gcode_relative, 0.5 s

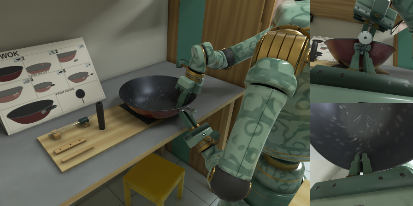R 375 145 87, 25 18 -95, -9 -97 -21, 9. L 355 152 59, 80 -21 56, -19 -98 -9, 12. Base. Camera 24 830 537, 49 -71 -50, -82 -57 1

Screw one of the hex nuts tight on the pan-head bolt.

T1 G91 G1 X0.0 Y0.0 Z0.0 A0.0 B0.0 C0.0 S6.0
T2 G91 G1 X-0.6 Y-1.2 Z0.3 A-11.1 B2.4 C-8.2 S0.3
